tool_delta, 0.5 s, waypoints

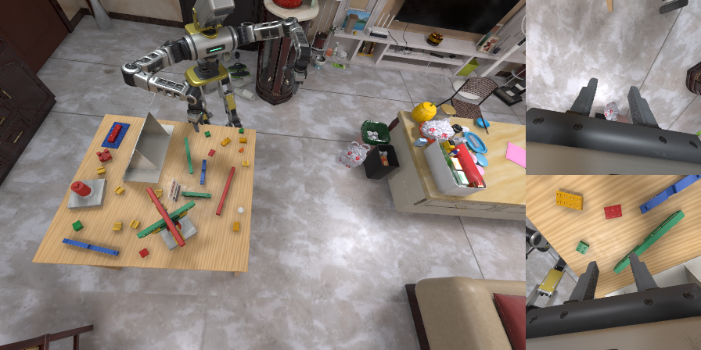R -234 969 802, 1 100 -3, -29 -3 -96, 48. L 281 846 1032, 0 100 0, -5 0 100, 47. Base. Camera 1174, 10 88 47, 99 -12 0

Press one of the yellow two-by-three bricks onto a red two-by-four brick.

R644402601503499473500 L500500500500500500500 B500500500
